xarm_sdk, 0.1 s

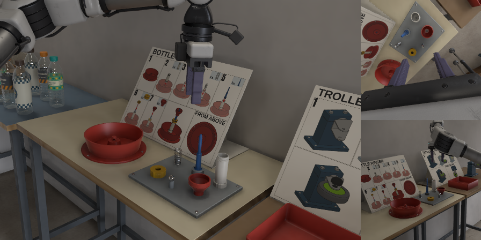R 741 111 1053, 0 0 -100, -29 -96 0, 56. Base. Camera 372 -564 1287, 42 83 -36, 90 -43 5
arm.set_servo_cartesian([740.8, 111.0, 1052.6, -179.9, 0.2, -16.6])
arm.set_gripper_position(433)
base.move(0.0, 0.0, 0.0)

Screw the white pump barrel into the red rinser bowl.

arm.set_servo_cartesian([787.9, 98.5, 1020.9, -180.0, -0.3, -6.4])
